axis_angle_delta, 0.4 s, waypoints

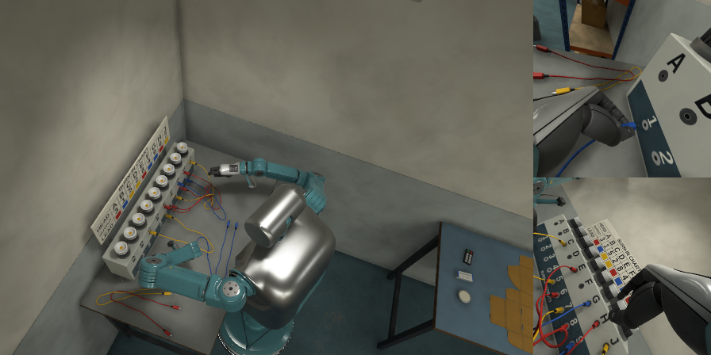R 518 -168 247, 65 29 -70, 39 66 63, 13, tips 15 27 124, 16 66 126, 6 44 74. L 478 260 58, 85 7 -52, 32 -85 41, 0, tips 18 -36 124, 16 -57 125, 7 -45 62. Base. Camera -124 552 1726, 25 -50 -83, -77 -62 14

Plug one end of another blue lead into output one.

right position: 0.0 0.0 0.0; thumb: 0.0 0.0 0.1; index: 0.0 0.0 0.0; middle: 0.0 0.0 0.0
left position: 0.8 0.3 -0.2; rotation: -0.64 -0.29 -0.71 0.4; gripper: 0.0; thumb: -0.1 -1.2 -0.4; index: 0.2 1.2 -0.4; middle: 0.0 0.0 0.1
base: 0.0 0.0 0.0
